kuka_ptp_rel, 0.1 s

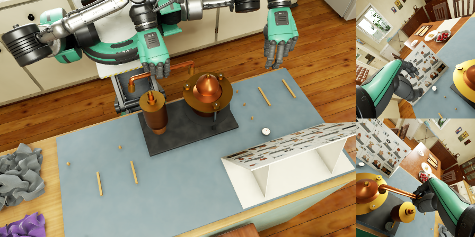R joints 134 9 -81 92 89 -100 81, 414 92 335, 0 -2 -100, 100 1 0, 0, tips 15 47 121, 22 52 125, 3 44 122, -10 43 56, -22 42 51. L joints 95 78 -42 96 92 -90 3, 479 398 343, 13 -3 -99, -95 28 -14, 37, tips 16 -20 124, 24 -73 126, 6 -73 125, -9 -40 66, -21 -39 59. Torso joints 233. Base. Camera 930 13 929, -51 11 -85, 31 95 -7

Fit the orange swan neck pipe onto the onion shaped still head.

R: PTP_REL {A1 0.00, A2 -2.41, A3 -0.29, A4 -1.94, A5 -0.25, A6 0.31, A7 0.46}
L: PTP_REL {A1 -0.03, A2 0.05, A3 0.00, A4 0.09, A5 0.02, A6 0.03, A7 0.04}
L: GRIP(37.2)
